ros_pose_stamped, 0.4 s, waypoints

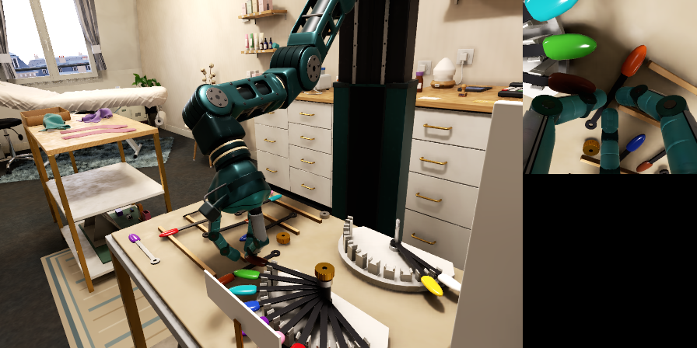R 599 79 56, 0 0 -100, -22 -98 0, 13, tips 0 -13 151, 14 8 152, -14 8 152. Base. Camera 942 424 377, -71 -61 -35, -63 77 -6
pose: {position: {x: 0.5988, y: 0.0786, z: 0.0560}, orientation: {x: -0.994, y: 0.109, z: 0.001, w: 0.000}}
gripper: {position: 0.0133}
thumb: {thumb_x: 0.0000, thumb_y: -0.0130, thumb_z: 0.1510}
index: {index_x: 0.0139, index_y: 0.0080, index_z: 0.1525}
middle: {middle_x: -0.0137, middle_y: 0.0079, middle_z: 0.1522}
base: {forward: 0.0000, left: 0.0000, turn_left: 0.000}

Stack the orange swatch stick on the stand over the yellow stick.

pose: {position: {x: 0.5970, y: 0.0768, z: 0.0478}, orientation: {x: -0.994, y: 0.109, z: 0.000, w: -0.002}}
gripper: {position: 0.0170}
thumb: {thumb_x: 0.0000, thumb_y: -0.0187, thumb_z: 0.1540}
index: {index_x: 0.0136, index_y: 0.0078, index_z: 0.1529}
middle: {middle_x: -0.0135, middle_y: 0.0078, middle_z: 0.1524}
base: {forward: 0.0002, left: 0.0000, turn_left: 0.000}
